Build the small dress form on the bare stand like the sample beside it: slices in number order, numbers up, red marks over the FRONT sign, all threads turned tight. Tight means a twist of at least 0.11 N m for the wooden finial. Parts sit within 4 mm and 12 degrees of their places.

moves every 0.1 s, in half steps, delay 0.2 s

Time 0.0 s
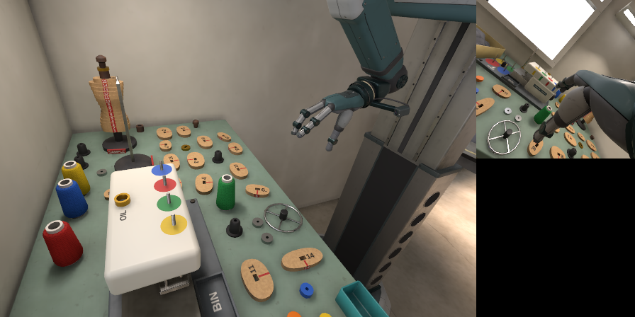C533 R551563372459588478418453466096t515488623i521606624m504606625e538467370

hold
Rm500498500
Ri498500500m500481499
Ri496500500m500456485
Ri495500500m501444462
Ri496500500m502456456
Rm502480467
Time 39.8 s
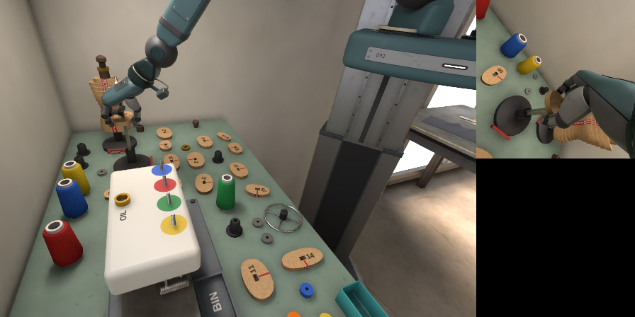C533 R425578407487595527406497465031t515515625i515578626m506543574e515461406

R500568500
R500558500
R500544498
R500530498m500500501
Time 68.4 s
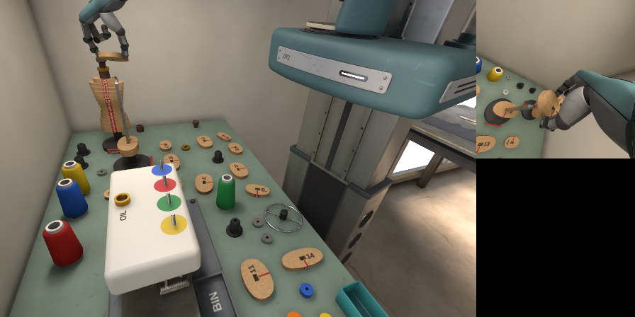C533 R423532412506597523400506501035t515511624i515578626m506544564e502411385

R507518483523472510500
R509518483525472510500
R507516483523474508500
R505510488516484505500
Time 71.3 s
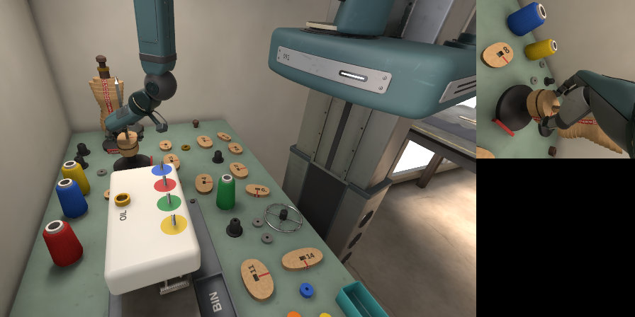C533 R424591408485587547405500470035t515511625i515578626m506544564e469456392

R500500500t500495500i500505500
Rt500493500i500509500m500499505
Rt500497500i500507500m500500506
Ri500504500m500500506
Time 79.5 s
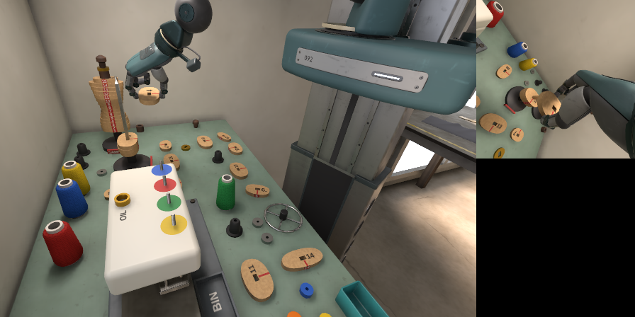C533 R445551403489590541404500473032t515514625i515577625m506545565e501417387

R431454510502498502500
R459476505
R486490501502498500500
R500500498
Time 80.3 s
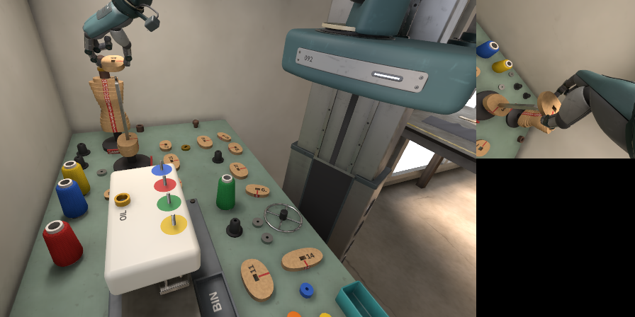C533 R425535407487589543405500470032t515514625i515577625m506545565e506413385

R496526500498502498500
R496536502498502496500
R498532502
R500526500
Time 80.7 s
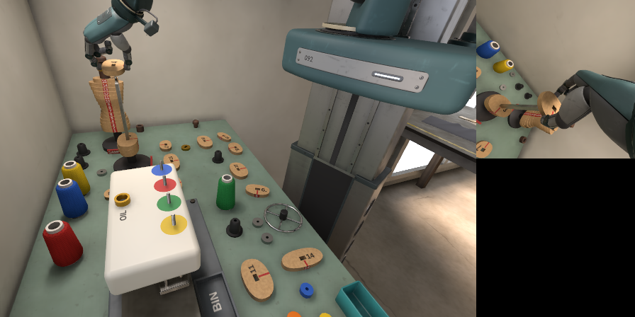C533 R425539407488590542404501471032t515514625i515577625m506545565e504414386

R500524498
R500524498500500500500
R500524500
R500530502
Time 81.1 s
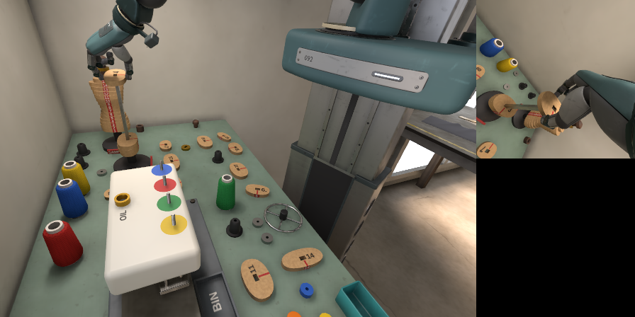C533 R425545407489590542404502471032t515514625i515577625m506545565e500418387

R500538502
R500558500
R500584500
R500604500
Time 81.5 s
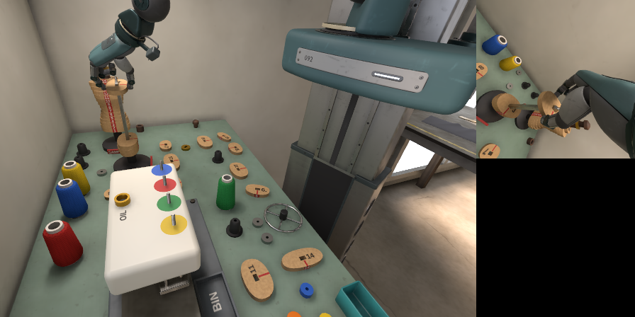C533 R425552408489590542404502471032t515514625i515577625m506545565e496422388

R500612500
R500608498
R500600498
R500580498
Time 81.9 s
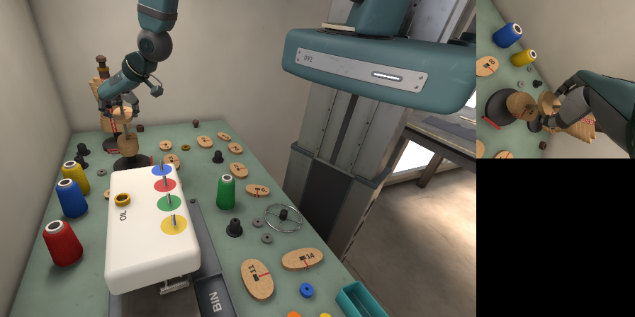C533 R425574408489590542404502471032t515514625i515577625m506545565e484438391

R500552500
R500526500t500504500i501497500
R502510498t499500500i500499500
Rt500498500i500502500
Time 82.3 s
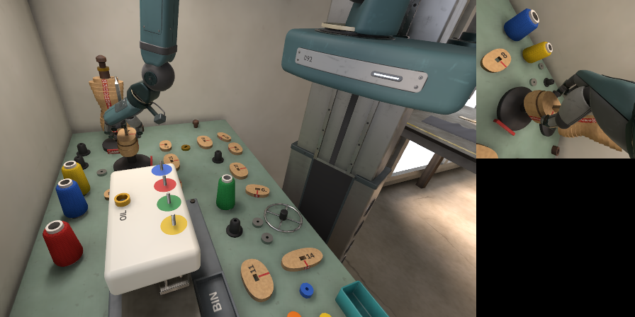C533 R425588408489590542404502471032t515514625i515577625m506545565e478453392

Rt501496500i500504500
Rt501493500i500507500m500499502
Rt500495500m500499505
Rt500497500m500500506
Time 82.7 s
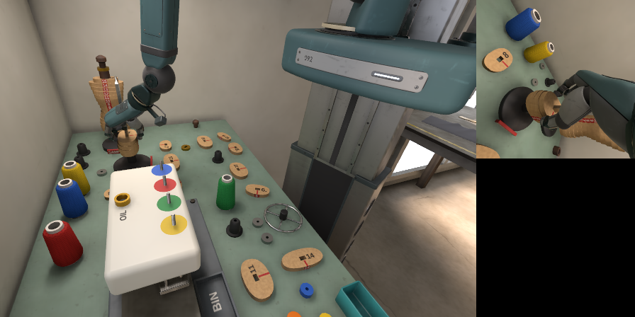C533 R425589407489590542404502471036t515512625i515580625m506545565e477454392

Rm500500506
Rm500500505
Rt500501500
hold
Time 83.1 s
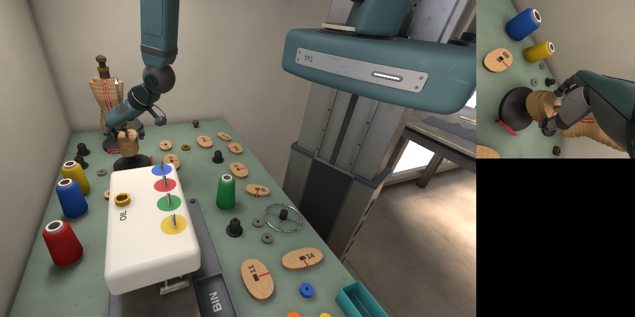C533 R425589407489590542404502471042t515508625i515585625m506544571e477454392

hold
R500490496
R501482492
R499480488498500500500
R497484486
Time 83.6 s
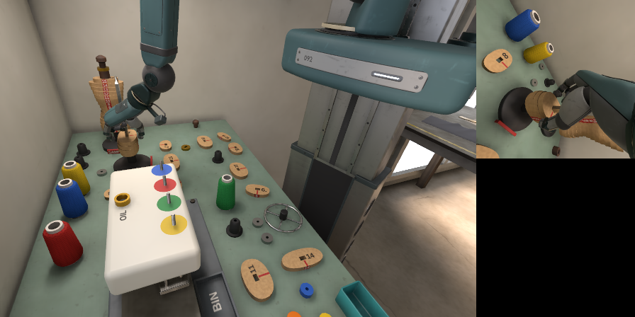C533 R425588407489590542404501471041t515508625i515585625m506544574e477453392

R491484485496500500500
R487486483494502500500t500499500i500499500
R484484479492504499500t500504500i501495500m500500499
R478480474492504499500t500499500i500499500m500500501
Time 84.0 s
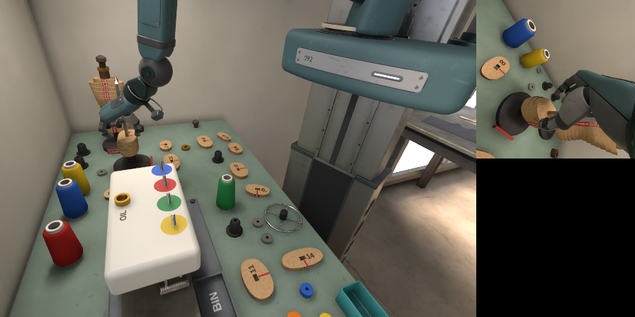C533 R424584404489591540404501471041t515508625i515585625m506544574e478450390

R475476468490504499500t500504500i500496500m500500499
R473474464488504499500t500499500i500502500m500500501
R482482474
R493492489t500499500
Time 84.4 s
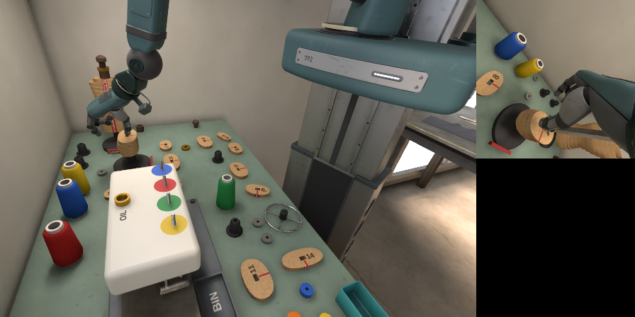C533 R419580398490594534403499474038t515510625i515582625m506544574e479447387

hold
hold
B497500501
B489500505
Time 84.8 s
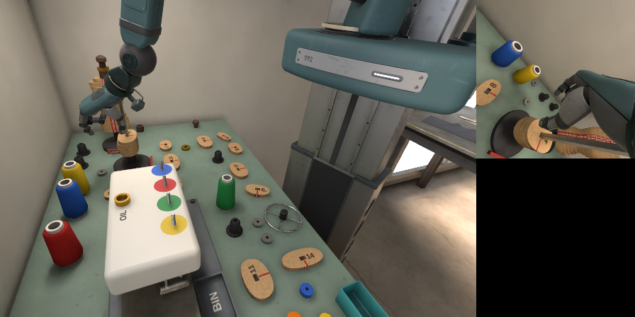C533 R417578396491594532403499475040t515509625i515584625m506544574e479445385

B478500511
B466499520
B455499527
R502498498 B445498530
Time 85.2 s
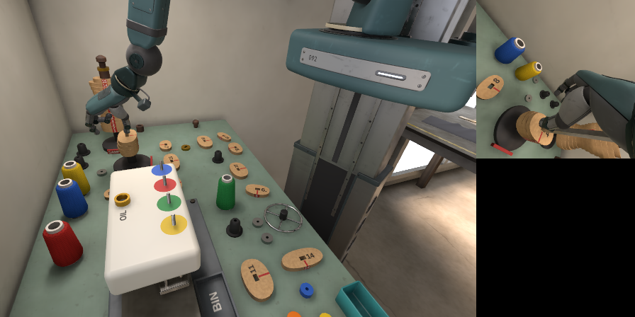C533 R421579398491594532404499474040t515509625i515584625m506544574e482445388

B439498532
B434497534
B432497534
B432497533
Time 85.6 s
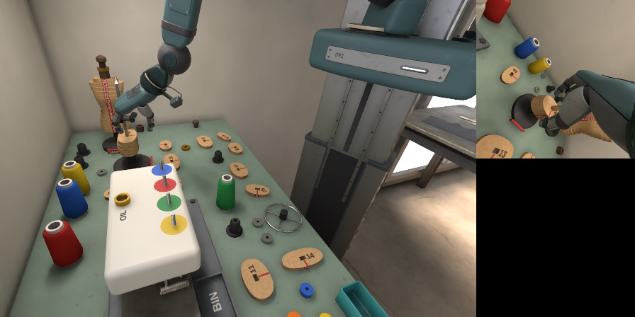C533 R437578403488594531406499465040t515509625i515584625m506544574e497445397

B435497530
B440498528
B447498524
B455498520
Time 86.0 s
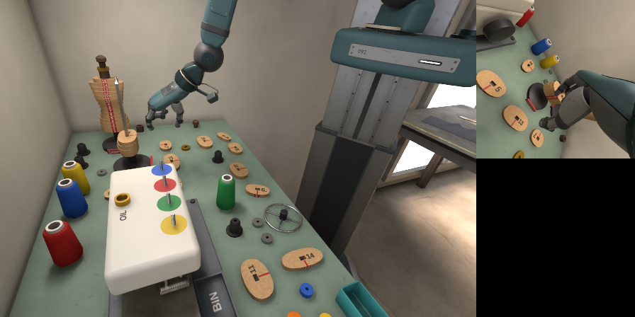C533 R455578411485594529410499457040t515509625i515584625m506544574e516445410

B465499516
R498502500 B477499509
B489499504
hold
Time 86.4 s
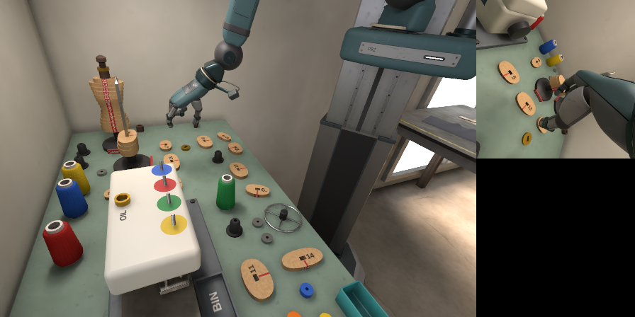C533 R466578417483594528413499451040t515509625i515584625m506544574e528445421

hold
hold
hold
R498518480494502498500 B500500500
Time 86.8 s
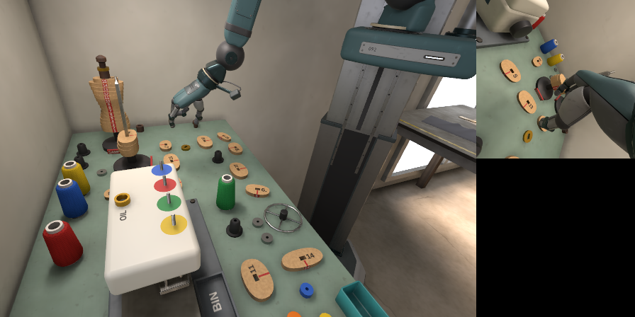C533 R467579418483594529413499451040t515509625i515584625m506544574e529445423

R492542453490504495500
R488568429485506493500
R487582417483508491500
R485588408481510490500
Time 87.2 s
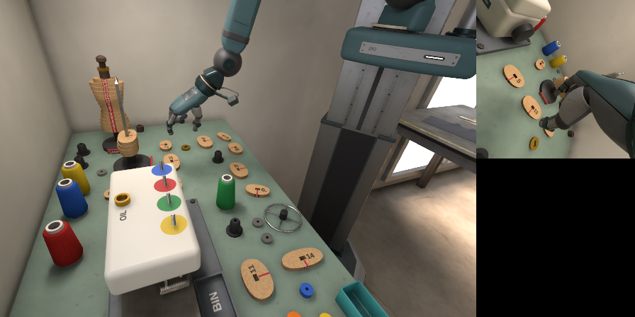C533 R466584412486596524412499453040t515509625i515584625m506544574e528449421

R486584406481510490500
R490576423485510493500
R494560445488508495500
R498534472
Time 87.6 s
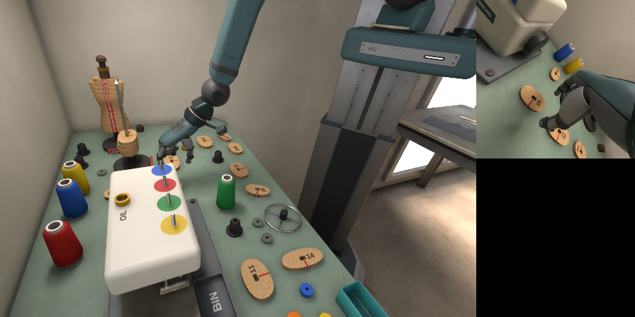C533 R463602393494599512409500459040t515509625i515584625m506544574e524467411

R499512488
R500500496500500500500
hold
hold
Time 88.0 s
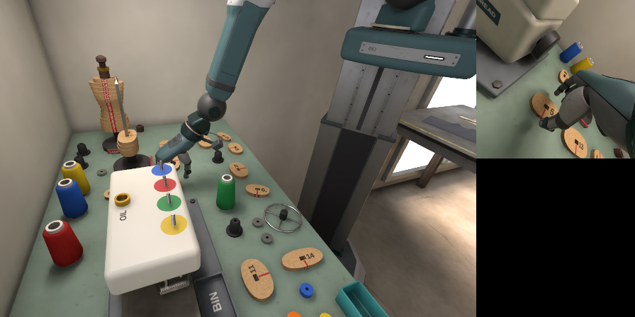C533 R462609388496600508408500462040t515509625i515584625m506544574e524476408

R500512500
R500524500t500504500i500495500
R500528500
R500522500i500495500
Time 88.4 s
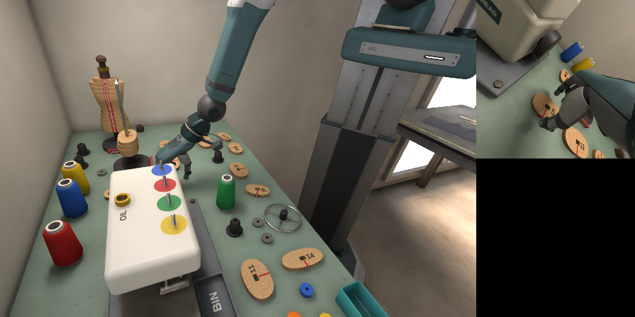C533 R462610388497600508408500462040t515509625i515584625m506544574e524477408

R502514500t500504500i500495500
Ri500495500
Rt500503500i500495500
Rt500499500i499500500
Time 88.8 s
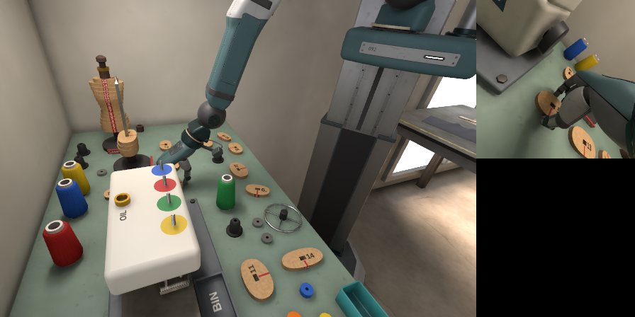C533 R462614388497600508408500462032t515514625i515578625m506544574e524481408

Rt500503500i500497500m500500499
Rt500507499i500494499m500500497
R500500500502498502500i501494499
R500500498510486505500t500508499i501493499m500500497
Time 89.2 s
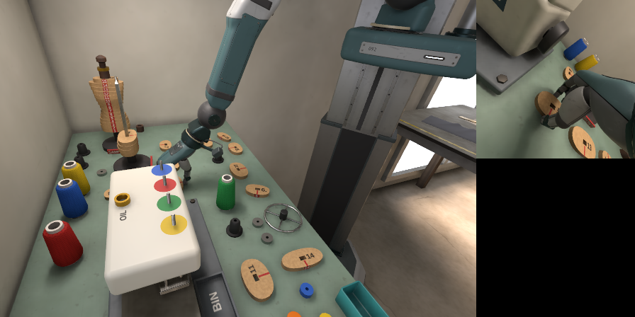C533 R462614388497600508408500462031t515514625i515576625m506544574e524481408

R502500496519472510500m500500497
R504500494527460516500m500500497
R506502495528456520500m500500497
R506502497530454525500
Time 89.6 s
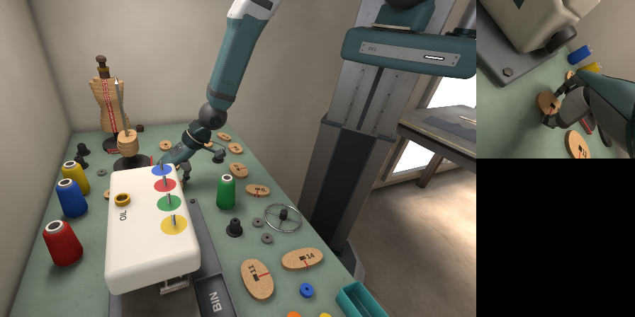C533 R462614388490598516414500449029t515516624i515575625m506544570e524481407

R508504497530456529500m500500497
R508504499529458533500
R508506499529462537500
R508504501523468536500m500501498
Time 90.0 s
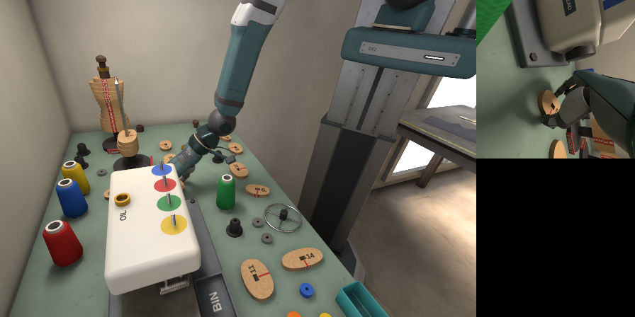C533 R463614387465589530435500424029t515516624i515575625m506544567e525483405

R508504501519476532500
R504494500512486519500
R500482502
R497460514500502502500
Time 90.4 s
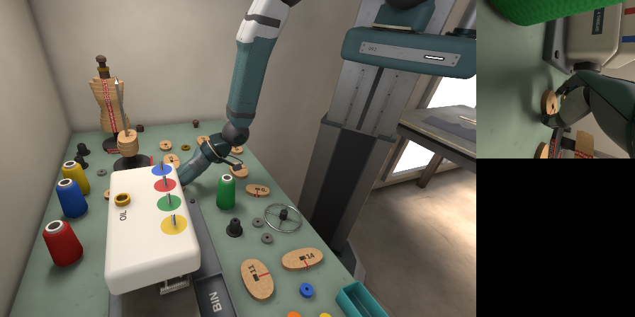C533 R463615387439572533452500412029t515516624i515575625m506545565e526488403

R495440532498506500500
R489424559498512500500
R485416585498518498500
R484416599498522498500
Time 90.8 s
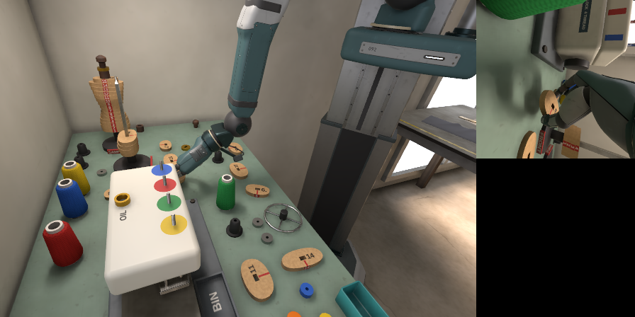C533 R463605392438571535451500413029t515516624i515575625m506545564e525481405

R485416605498522498500
R485418607498522496500
R485416607498522496500
R485416605498522498500
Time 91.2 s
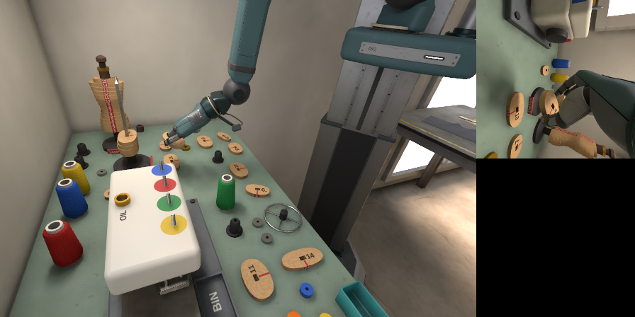C533 R460587412445572542438499421029t515516624i515575625m506545564e524463416

R483412605500522498500
R481412603500520498500
R482410601498520498500
R482410601498520498500
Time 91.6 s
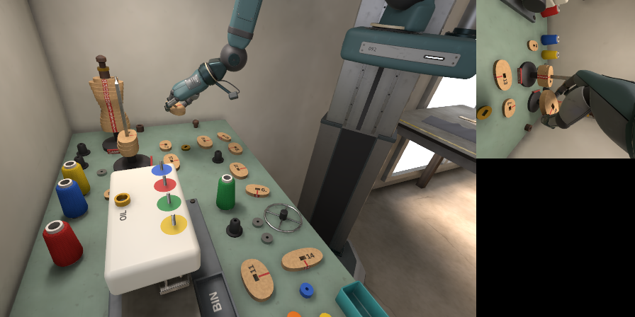C533 R457569433454574550427500432029t515516624i515575625m506545564e528446428

R482412601498520498500
R483414603498520498500
R486418601498520498500
R491430588500516500500
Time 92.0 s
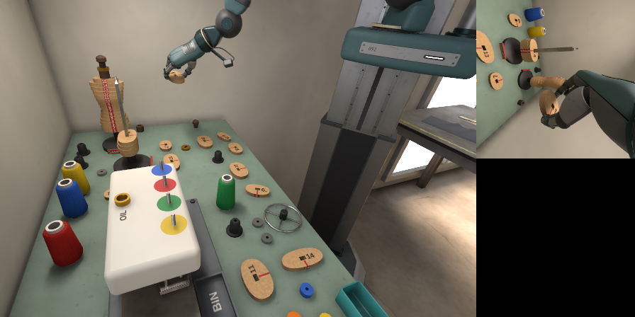C533 R454551454462575554418500443029t515516624i515575625m506545564e537432438

R494448568500512500500
R499472538
R501490514
R500500504500502500500
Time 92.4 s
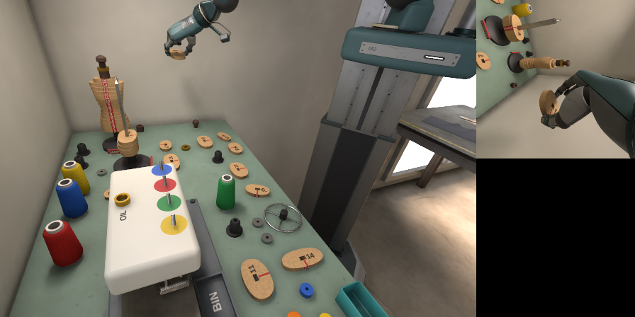C533 R453537470469576557412500452029t515516624i515575625m506545564e544425444

R500500502
hold
B500500501
B502500508
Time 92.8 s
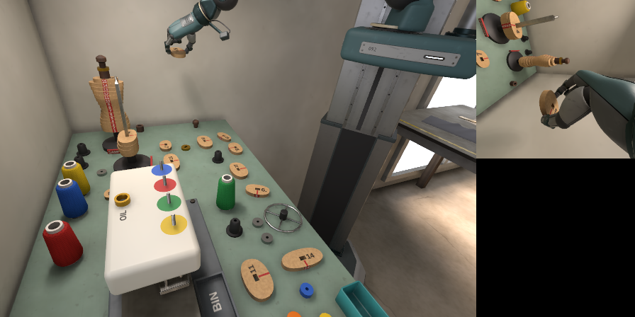C533 R453537470469576558412500453029t515516624i515575625m506545564e544424445

B506500521
B510500537
R499500494 B513501551
B516501562
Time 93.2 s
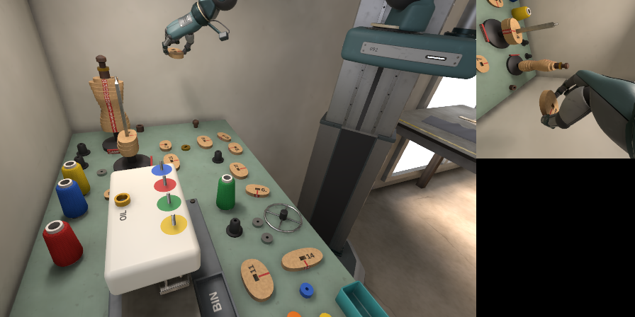C533 R451537463467576556413500450029t515516624i515575625m506545564e544424442

B518501570
R500500500502500500500 B519501574
R500500498 B519501575
R502500498500500500500 B519501572
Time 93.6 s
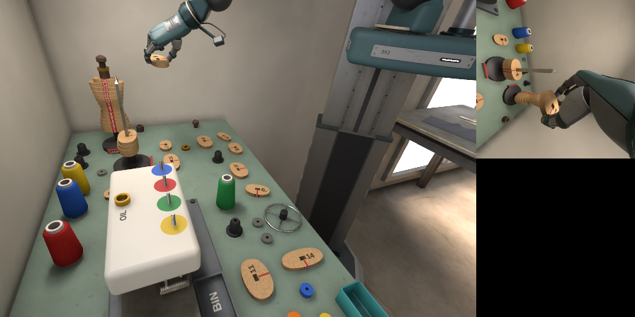C533 R447537427457576549424500435029t515516624i515575625m506545564e542424425

B518501567
B515501558
B512501545
R500498504 B508501530
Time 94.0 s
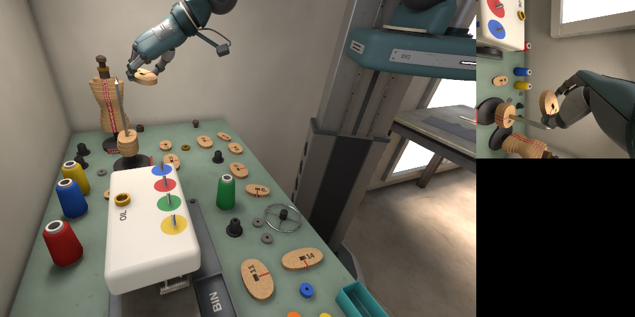C533 R451537386448576540439500420029t515516624i515575625m506545564e545424403

B504500515
R498500504t501507499 B504500499
B511500485
B523500471
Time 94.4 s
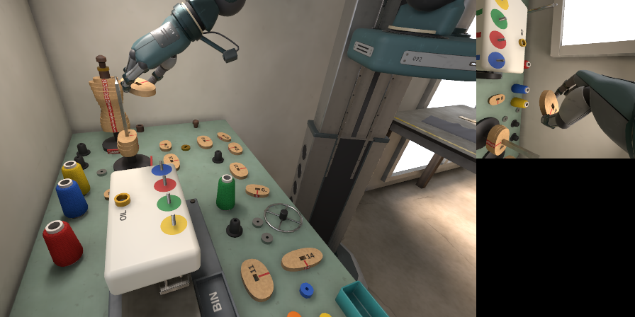C533 R455537371445576536446500416029t515516624i515575625m506545564e547424393

B534499459
R500502494 B543498447
B551497438
R498500504 B558497432
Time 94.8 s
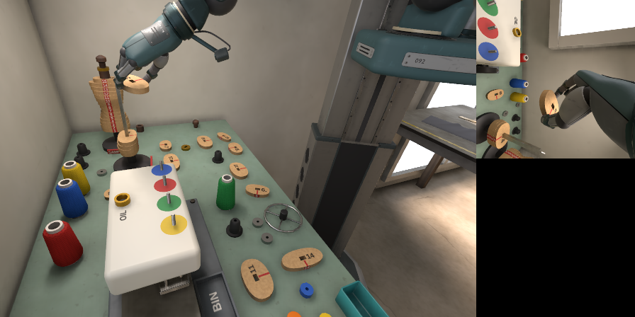C533 R449537375449576540438500421029t515516624i515575625m506545564e544424389

R498500502500500500500 B562496427
B565496422
B566495421
B566495422
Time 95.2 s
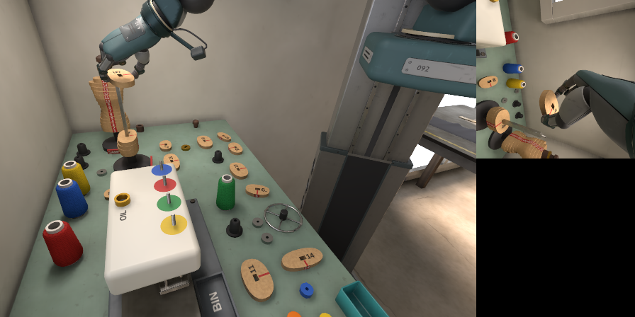C533 R439537385458576550423500436029t515516624i515575625m506545564e535424379

B562496426
B557496433
B551497439
B544497448
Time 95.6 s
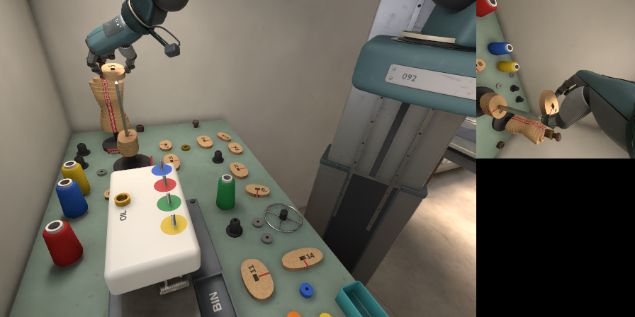C533 R430537396470576558411500455029t515516624i515575625m506545564e522424370

R500500500 B534498460
B524499473
R502498500 B513499487
R502498500
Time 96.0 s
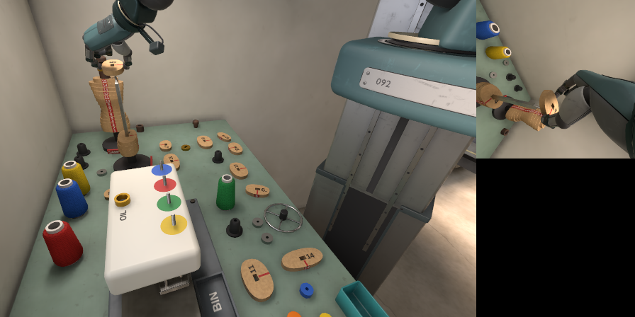C533 R425537406479576562405500468029t515516624i515575625m506545564e513424366

hold
hold
hold
hold
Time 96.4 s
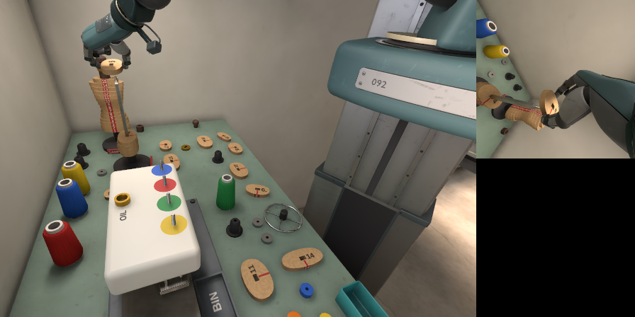C533 R425537406480576562405500469029t515516624i515575625m506545564e511424365

hold
hold
R500500502
R500500504
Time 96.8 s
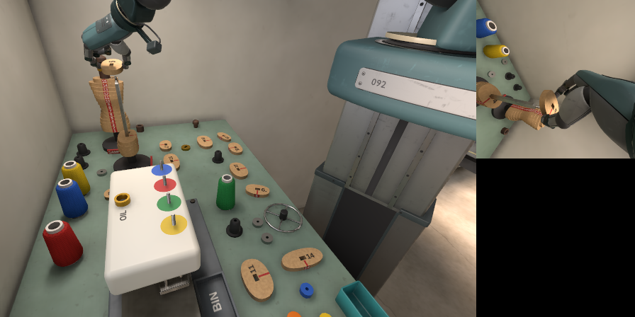C533 R425537406480576562405500469029t515516624i515575625m506545564e511424365

R501500506
R501500506
R500500506500500500500
R500500506
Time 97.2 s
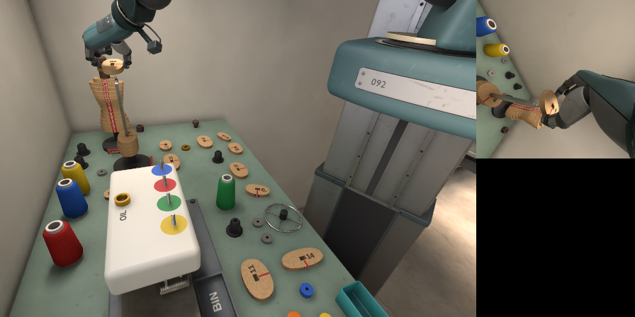C533 R425537407480576562405500470029t515516624i515575625m506545564e511424365

R501500506
R502500504500500500500
hold
R500500502
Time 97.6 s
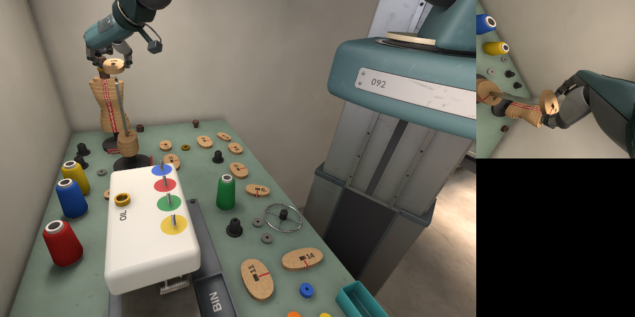C533 R425537408481575563405500470029t515516624i515575625m506545564e511424366

hold
hold
R500514500502500502500
R498528500502500504500
R496532500
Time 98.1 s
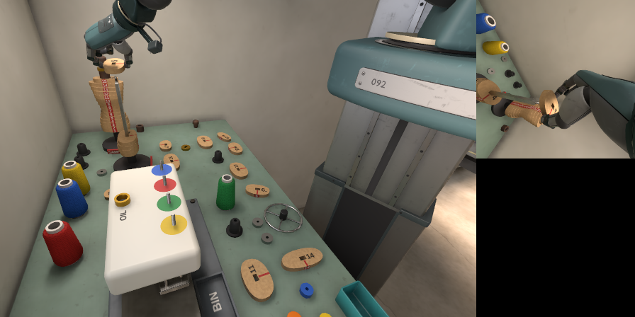C533 R425537409480575563405500470029t515516624i515575625m506545564e511425366

R498526500
R500522500
R500522500
R500522500
